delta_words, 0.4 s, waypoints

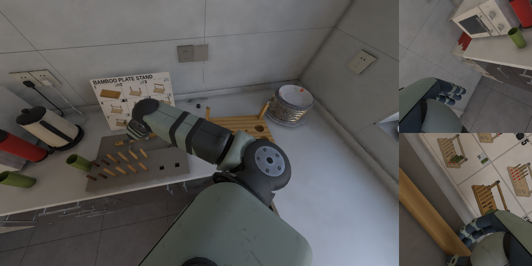R -316 683 432, 0 100 0, -31 0 95, 20, tips 13 22 105, 20 55 106, 5 55 105, -8 34 55. L -570 346 -164, 0 100 1, 99 0 -12, 81, tips 13 10 103, 18 -89 104, 3 -89 105, -11 -90 102. Base. Head -48 56. Camera 1501, 0 83 55, 100 0 0

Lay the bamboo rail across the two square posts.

R right 1 up 3 tipaway 0 close 16t501510498i499496498m500495498r500500496 L right 0 tipaway 0 B500500500 E501500
